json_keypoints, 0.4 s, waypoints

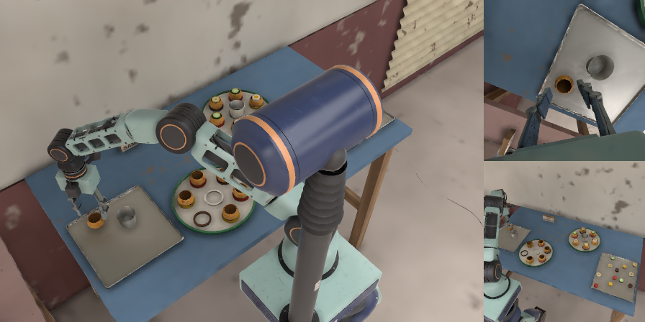R 586 338 74, 0 0 -100, -75 -66 0, 62. Base. Camera -346 497 1217, 52 -41 -75, -63 -78 -1
{"arm": {"points": [586.3, 337.3, 194.0, 616.8, 365.0, 74.1, 555.2, 310.8, 73.9]}, "base": [0.0, 0.0, 0.000]}

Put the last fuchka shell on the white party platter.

{"arm": {"points": [586.9, 337.6, 157.8, 617.4, 365.3, 37.9, 555.8, 311.1, 37.7]}, "base": [0.0, -0.1, 0.000]}
